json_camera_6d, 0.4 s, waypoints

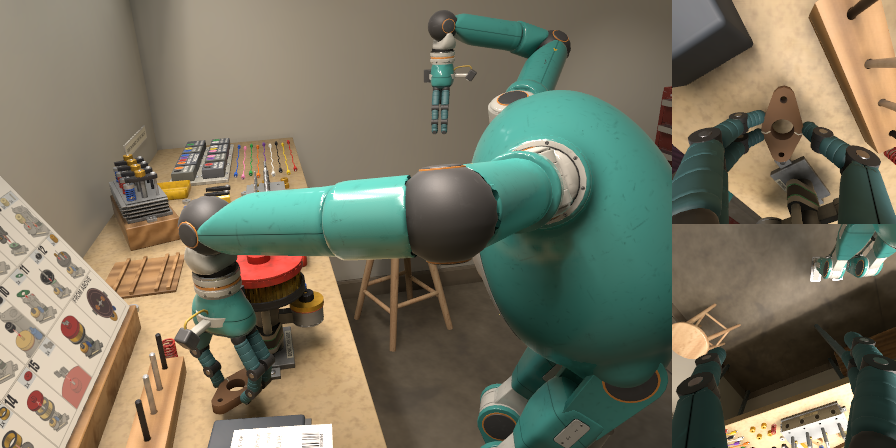R 275 -265 1405, 7 93 37, -26 38 -89, 126, tips 0 -75 146, 12 74 147, -12 74 147. L -141 219 746, 6 93 37, -88 -12 45, 39, tips 0 28 145, 12 -28 147, -12 -28 147. Base. Camera 1374, -6 -93 -37
{"right": {"position": [0.275, -0.265, 1.405], "rotation": [0.962, 0.040, -0.269, -0.264, 0.377, -0.888], "gripper": 0.126, "thumb": [0.000, -0.075, 0.146], "index": [0.012, 0.074, 0.147], "middle": [-0.012, 0.074, 0.147]}, "left": {"position": [-0.141, 0.219, 0.746], "rotation": [-0.463, 0.356, -0.812, -0.885, -0.124, 0.450], "gripper": 0.039, "thumb": [0.000, 0.028, 0.145], "index": [0.012, -0.028, 0.147], "middle": [-0.012, -0.028, 0.147]}, "base": [0.000, 0.000, 0.000]}

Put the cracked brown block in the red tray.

{"right": {"position": [0.275, -0.265, 1.405], "rotation": [0.962, 0.041, -0.269, -0.264, 0.376, -0.888], "gripper": 0.126, "thumb": [0.000, -0.075, 0.146], "index": [0.012, 0.074, 0.147], "middle": [-0.012, 0.074, 0.147]}, "left": {"position": [-0.148, 0.076, 0.709], "rotation": [-0.471, 0.356, -0.807, -0.880, -0.128, 0.457], "gripper": 0.024, "thumb": [0.000, 0.015, 0.142], "index": [0.012, -0.018, 0.145], "middle": [-0.012, -0.019, 0.145]}, "base": [0.000, 0.000, 0.000]}
